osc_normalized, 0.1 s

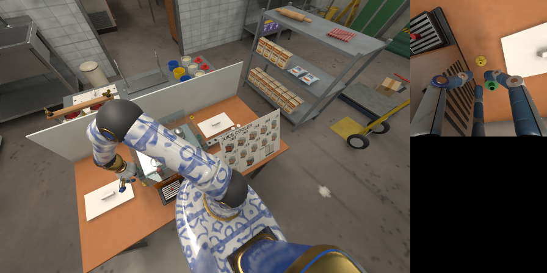R 385 311 119, -3 -9 -100, 76 64 -8, 25, tips 0 -21 146, 18 10 146, -18 10 146. Base. Camera 1 117 879, 47 -27 -84, -49 -87 0

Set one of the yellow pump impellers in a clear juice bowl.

[0.000, 0.000, -0.066, 0.000, 0.000, 0.000, 0.65, 0.000, 0.000, 0.000, 0.000, 0.000, 0.000, 0.000, 0.000, 0.000, 0.000, 0.000, 0.000]
